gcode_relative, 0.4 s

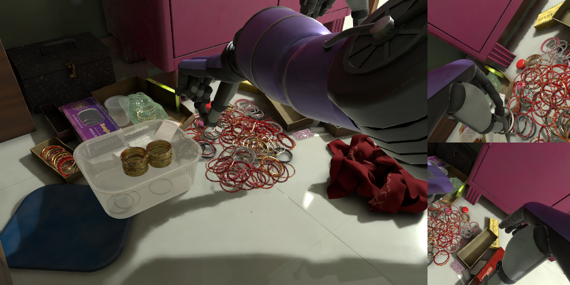R 913 -61 304, 0 0 -100, 100 0 0, 168, tips 26 -18 216, 37 182 218, 7 183 219, -22 184 213, -49 181 180. L 1052 263 102, 16 26 -95, -98 18 -12, 0, tips 29 -70 196, 33 -91 198, 11 -78 112, -18 -73 101, -38 -72 91. Camera 390 711 643, 63 -47 -62, -60 -80 0

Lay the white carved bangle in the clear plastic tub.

T2 G91 G1 X-1.1 Y6.7 Z41.8 A-2.1 B-1.2 C7.7 S0.0
